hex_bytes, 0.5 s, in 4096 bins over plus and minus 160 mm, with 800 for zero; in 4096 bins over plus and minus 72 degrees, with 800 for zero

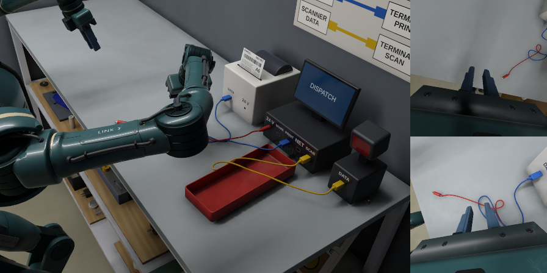R -45 644 1008, -19 86 47, 93 1 37, 27. L -329 575 1208, 32 94 8, 62 -15 -77, 20. Base. Camera 754, 2 61 79, 100 -3 0

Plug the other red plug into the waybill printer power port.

96D58B8A493080A60CC11800800800800800800D0B800800800
